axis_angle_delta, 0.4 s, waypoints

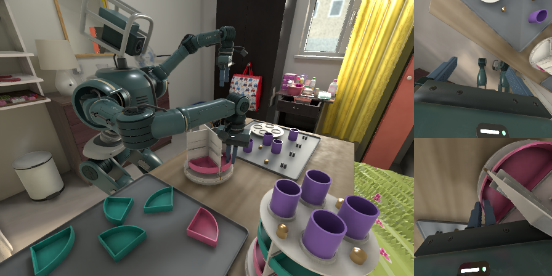R 522 -219 864, -2 1 -100, -98 17 2, 8. L 460 170 1067, 0 0 -100, -12 -99 0, 110. Base. Camera 515 -791 1240, -13 88 -46, 99 15 2

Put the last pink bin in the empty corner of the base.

right position: -0.5 0.1 0.1; rotation: 0.13 0.99 0.01 3.4; gripper: 0.9
left position: 0.0 0.0 0.0
base: 0.0 0.0 0.0
